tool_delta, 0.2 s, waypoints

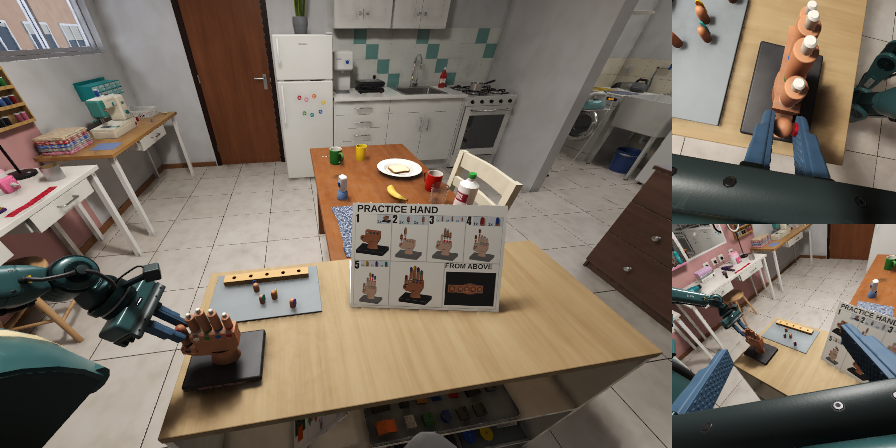R 226 66 122, -67 35 66, 69 -3 72, 110. L -322 491 300, 51 86 9, 15 2 -99, 19. Base. Camera 637, 0 59 81, 100 0 0

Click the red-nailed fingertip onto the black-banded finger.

R500500500 L500500499500500500515 B500500500
